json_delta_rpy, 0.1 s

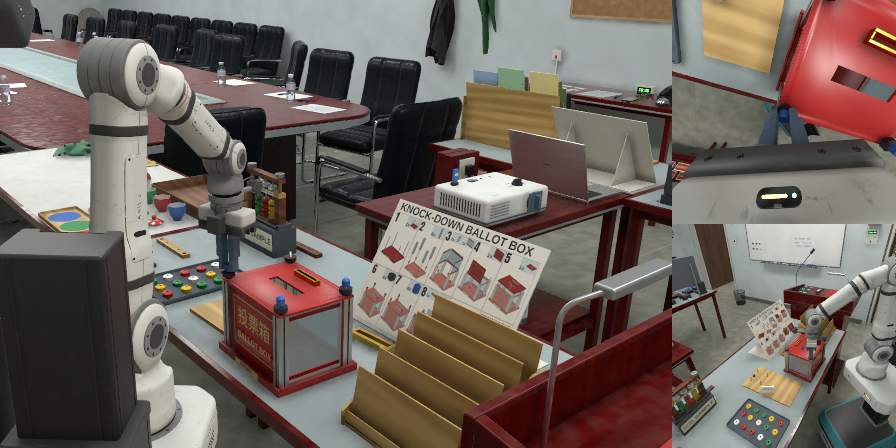R 398 -110 198, 0 0 -100, -47 -88 0, 15. Base. Camera -964 -350 755, 95 1 -32, 2 -100 2

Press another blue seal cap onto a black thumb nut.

{"arm": {"grip": 0.27}}
